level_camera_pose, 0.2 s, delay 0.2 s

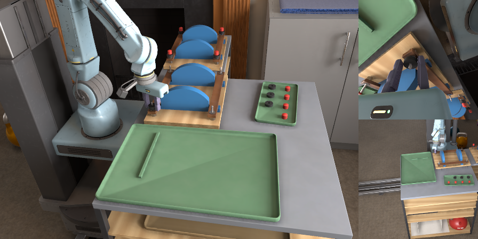R -141 595 938, 0 100 0, -82 0 57, 33. Base. Camera 654, -4 58 82, 100 6 0
R465649484500600500418500557033 B500500500

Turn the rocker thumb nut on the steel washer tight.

R464649482501600500401500484033
